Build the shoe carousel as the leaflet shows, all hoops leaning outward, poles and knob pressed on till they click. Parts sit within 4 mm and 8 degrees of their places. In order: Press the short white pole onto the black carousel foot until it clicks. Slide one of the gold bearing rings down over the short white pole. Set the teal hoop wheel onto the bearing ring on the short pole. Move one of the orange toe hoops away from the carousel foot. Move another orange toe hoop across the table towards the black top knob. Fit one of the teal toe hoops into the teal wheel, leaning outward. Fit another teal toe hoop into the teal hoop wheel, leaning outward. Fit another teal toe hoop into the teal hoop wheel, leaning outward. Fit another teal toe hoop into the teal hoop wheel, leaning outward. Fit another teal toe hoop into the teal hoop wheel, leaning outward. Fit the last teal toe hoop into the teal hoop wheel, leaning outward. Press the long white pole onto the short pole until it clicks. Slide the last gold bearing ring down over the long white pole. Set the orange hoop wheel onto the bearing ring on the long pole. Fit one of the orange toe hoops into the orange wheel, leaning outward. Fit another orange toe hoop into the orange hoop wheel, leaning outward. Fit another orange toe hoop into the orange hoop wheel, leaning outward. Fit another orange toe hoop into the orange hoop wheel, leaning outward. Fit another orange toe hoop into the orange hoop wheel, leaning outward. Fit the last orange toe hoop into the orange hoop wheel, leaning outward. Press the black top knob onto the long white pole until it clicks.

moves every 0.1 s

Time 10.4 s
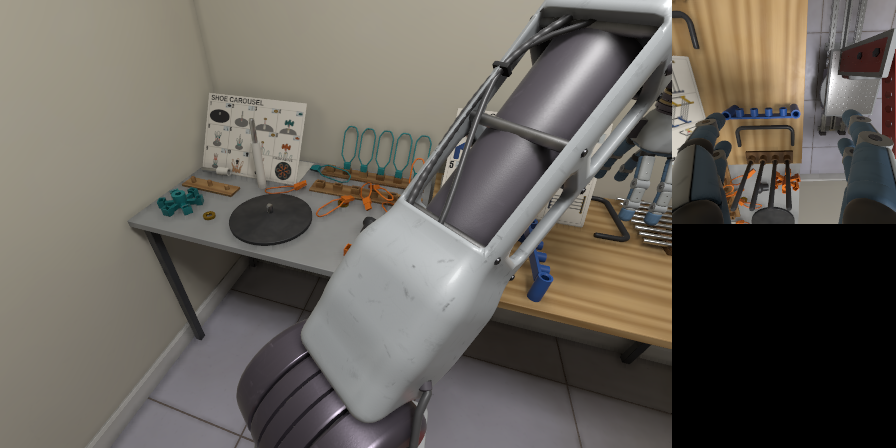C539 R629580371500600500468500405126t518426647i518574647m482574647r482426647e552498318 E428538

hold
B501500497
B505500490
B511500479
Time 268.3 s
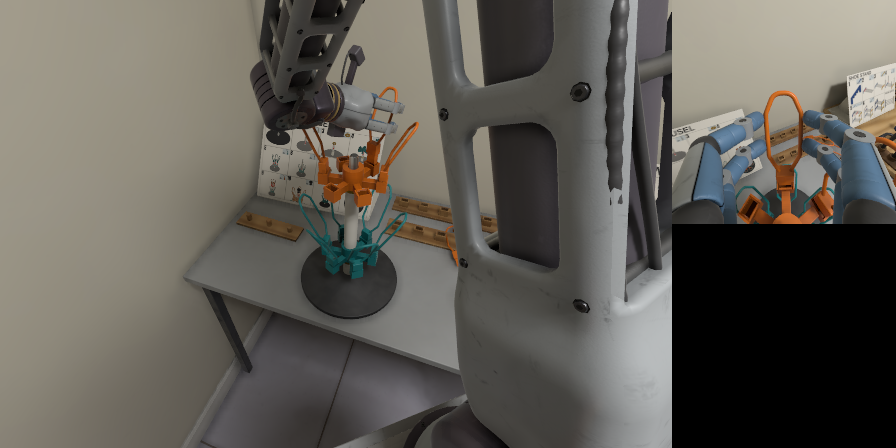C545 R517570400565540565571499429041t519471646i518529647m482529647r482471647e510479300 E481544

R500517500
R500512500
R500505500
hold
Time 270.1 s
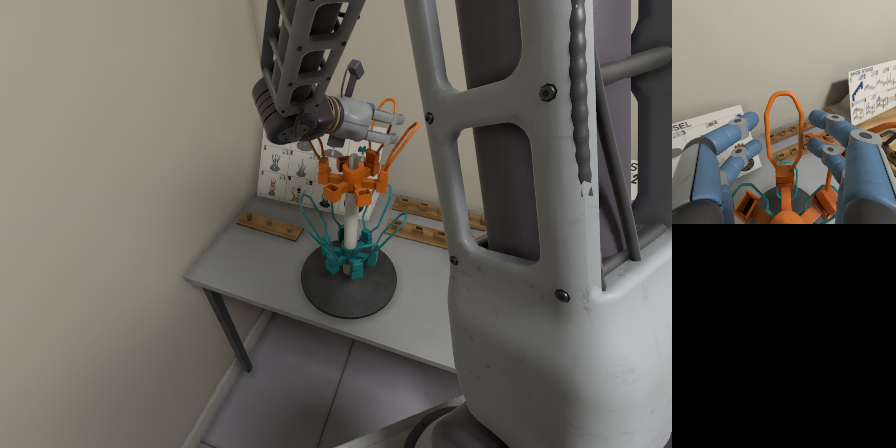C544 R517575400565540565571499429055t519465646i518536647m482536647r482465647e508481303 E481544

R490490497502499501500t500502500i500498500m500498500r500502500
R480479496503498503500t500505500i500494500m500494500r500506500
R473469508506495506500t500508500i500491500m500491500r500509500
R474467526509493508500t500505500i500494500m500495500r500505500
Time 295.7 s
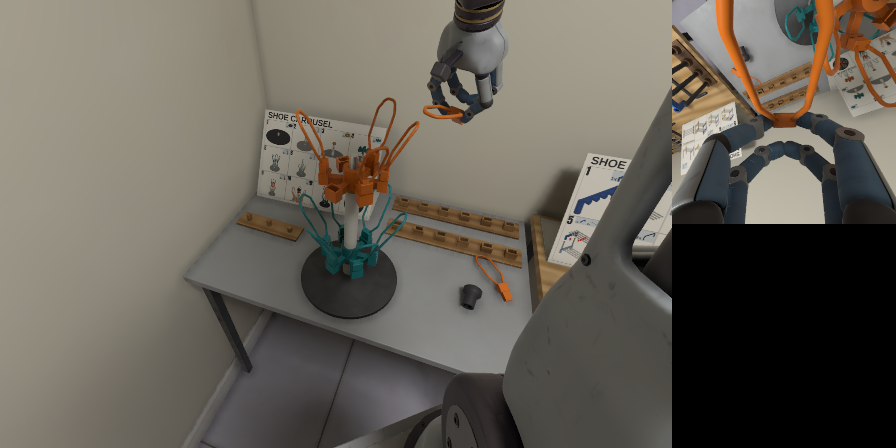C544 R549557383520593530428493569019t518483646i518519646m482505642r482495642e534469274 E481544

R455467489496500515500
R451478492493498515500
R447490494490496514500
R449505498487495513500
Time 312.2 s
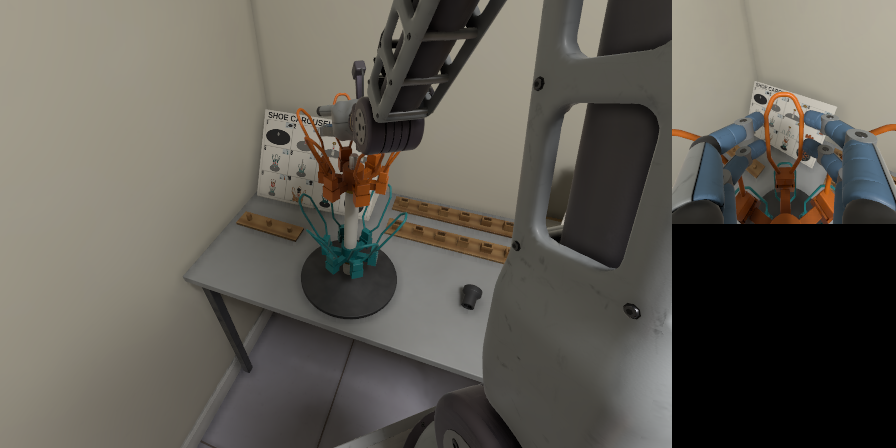C544 R500575405480539590597499522042t518471646i518530646m482529646r482471646e525474294 E481544

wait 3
Rt500502500i500498500m500498500r500502500
Rt500499500i500499500m500499500r500501500
Ri500501500m500501500r500499500
Rt500499500
Rt500499500i500501500m500501500r500499500
Ri500502500m500502500r500499500
Rt500495500i500505500m500505500r500495500
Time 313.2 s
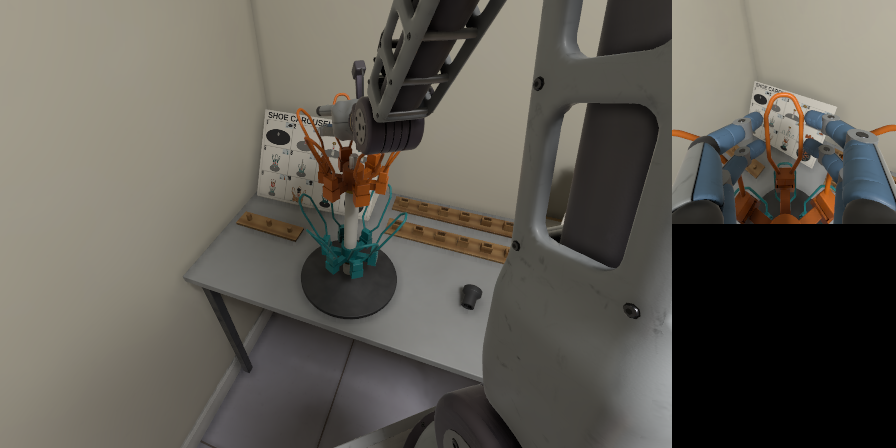C544 R500575405480539590597499522045t518469647i518531647m482531647r482469647e525474294 E481544

Rt500495500m500505500r500495500
Rt500496500
Rr500498500
Ri500501500
Rr500499500
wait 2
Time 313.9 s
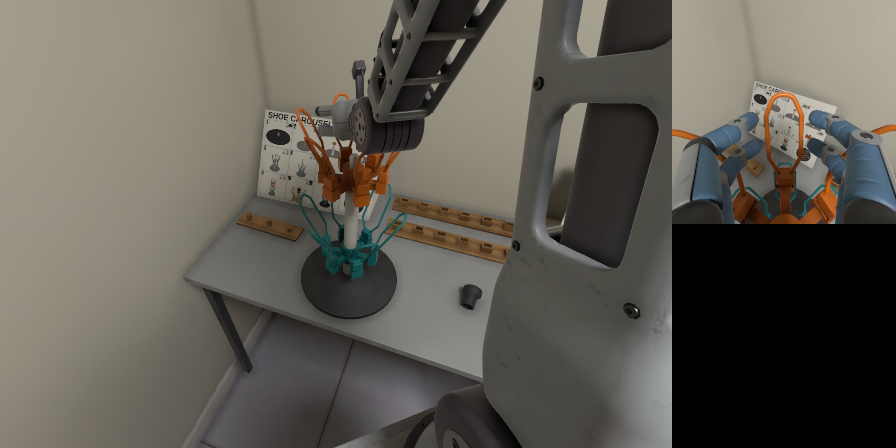C544 R500575405480539590597499522055t518464647i518536646m482536647r482464647e525474294 E481544

R504490490500499497500t500503500i500496500m500496500r500504500
R509480481500499494500t500512498i500483497m500483497r500517497
R515472483500497489500t500503499i500495499m500495499r500505499
R518473494500496484500t500497501i500504501m500504501r500496501
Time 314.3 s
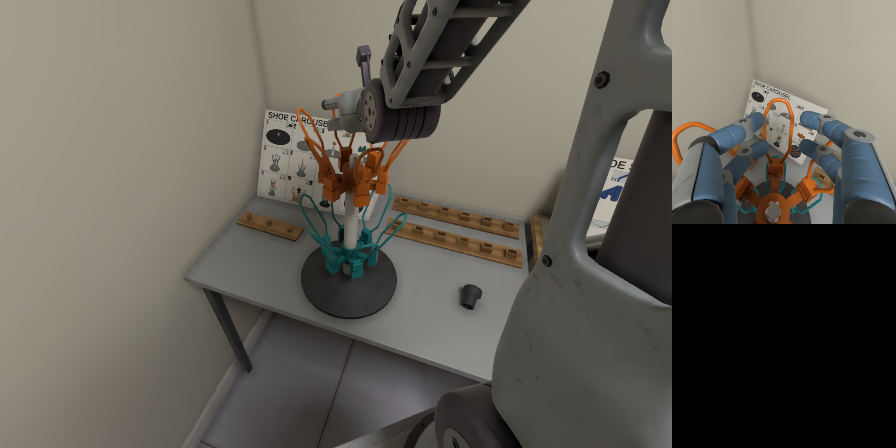C544 R503568400481540589597491524037t518472645i518526645m482526645r482474645e528471284 E481544

R522471500500496481500t500494501
R524472501500496480500i500505501m500505501r500495501
R527474502499496481500
R529476502498496481500
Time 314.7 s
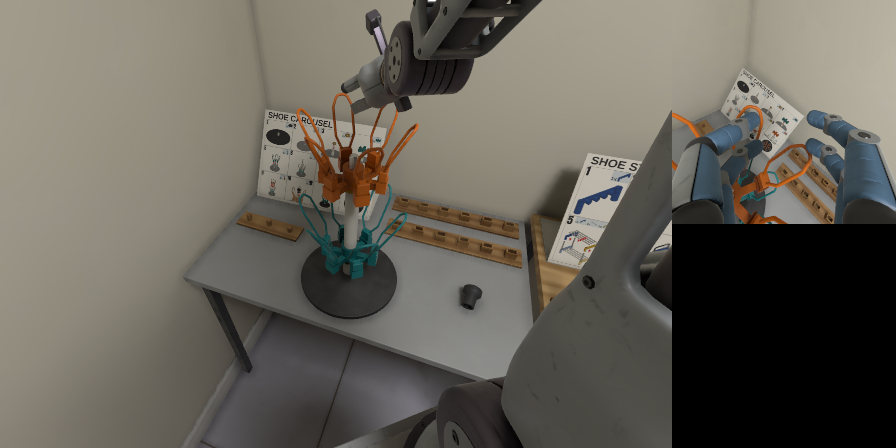C544 R514556400488546588588463531051t518466647i518534647m482534647r482466647e532468272 E481544

R532480502497496481500
R534484500495496481500
R536491500493497481500
R536496499492497482500
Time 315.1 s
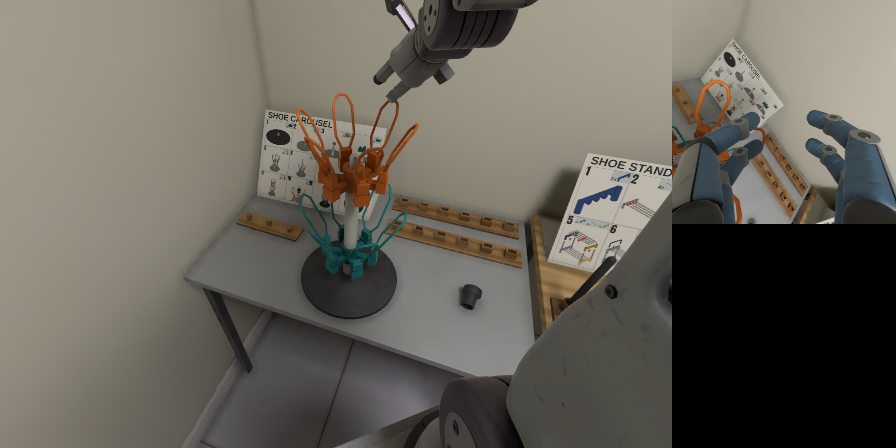C544 R526551400495553585575446538051t518466647i518534647m482534647r482466647e533468266 E481544

R536504498490496483500
R535508497489495484500
R533515497487495486500
R531518497486494487500
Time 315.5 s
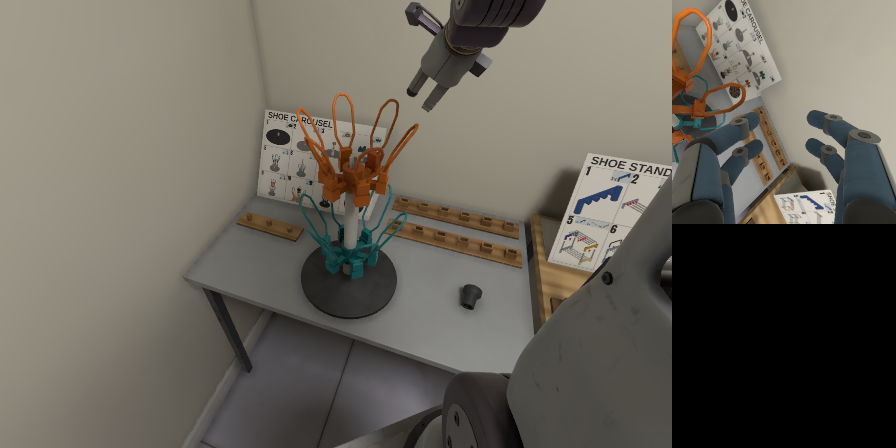C544 R542555398504568574557438554051t518466647i518534647m482534647r482466647e534468268 E481544

R529521497486493488500
R526522497485492489500
R523524497485491490500
R522525496485490491500
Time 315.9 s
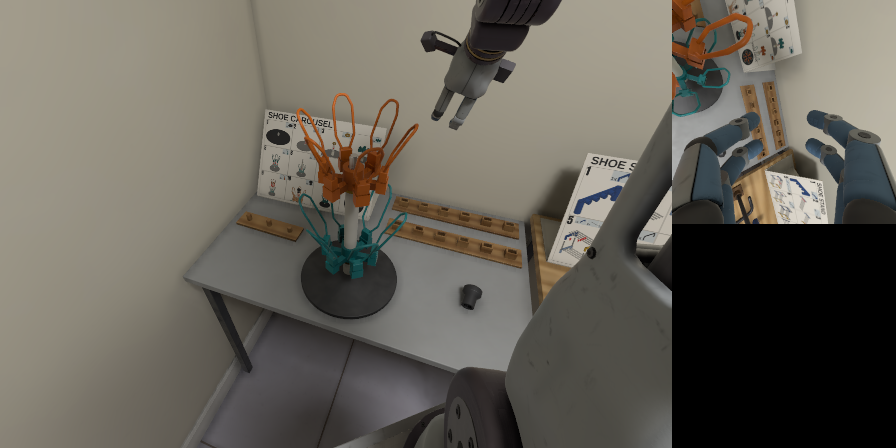C544 R552565396507581559540444572051t518466647i518534647m482534647r482466647e536469275 E481544

R520527496484490493500
R519527497484490494500
R518528497484489494500
R518528497484488495500
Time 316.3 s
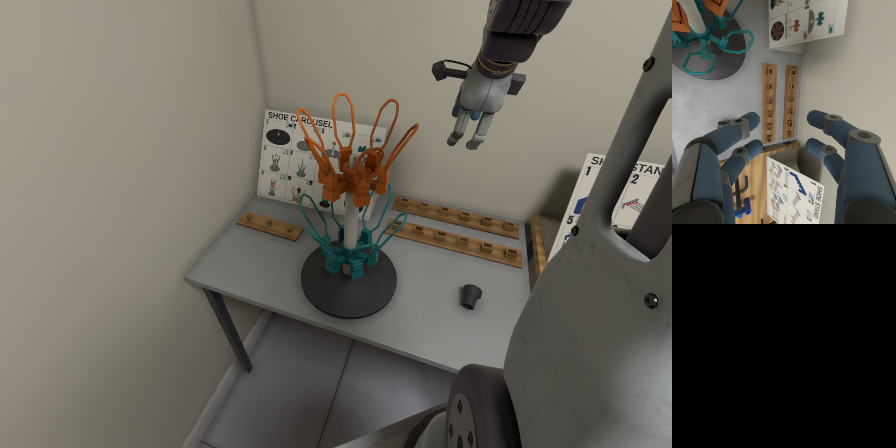C544 R560576394507591541523459588051t518466647i518534647m482534647r482466647e539471286 E481544

R517529497484488497500
R516529497484488498500
R515530497485488499500
R515530497485488500500
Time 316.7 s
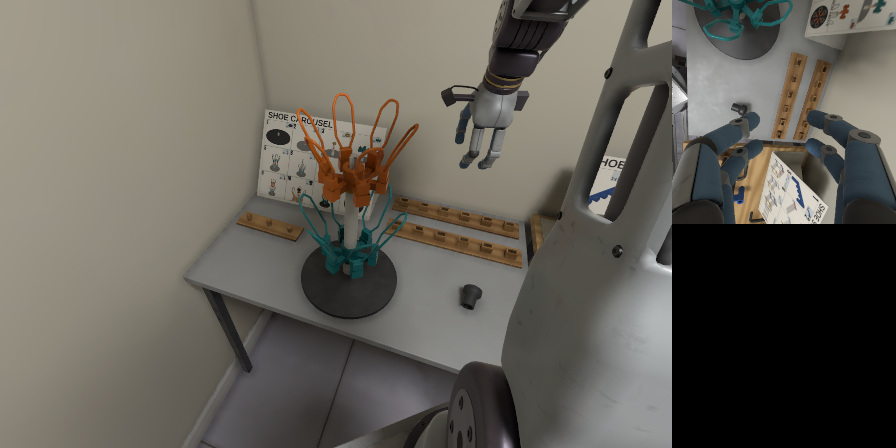C545 R567589392503598520507479598051t518466647i518534647m482534647r482466647e544476300 E481544

R514531497485487502500
R513531497485486503500
R514532497486487503500
R514532497486487504500
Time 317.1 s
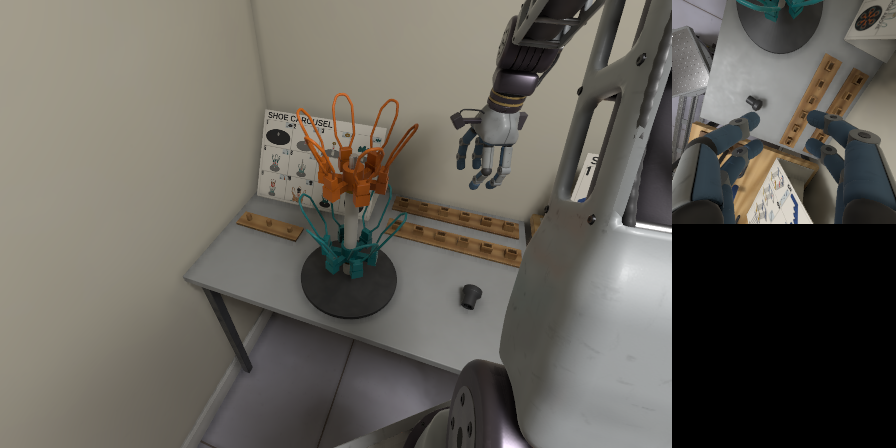C544 R571600390498600502490497600051t518466647i518534647m482534647r482466647e550484313 E481544

R513532497486487505500
R513533497487486506500
R512533497488486507500
R512534497488487508500
